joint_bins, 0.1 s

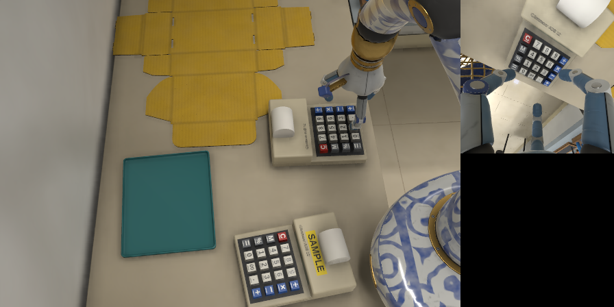R joints 27 32 -44 129 41 34 -11, 211 -317 121, 1 0 -100, -1 -100 0, 80, tips 0 -48 147, 42 24 146, -41 24 146. Torso joints 592. Base. Camera 454 247 974, 2 -48 -88, -100 4 -4

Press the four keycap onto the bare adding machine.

129 128 128 127 128 128 127 157 128 128 128 128 128 128 128 128 128 128 128 128 128
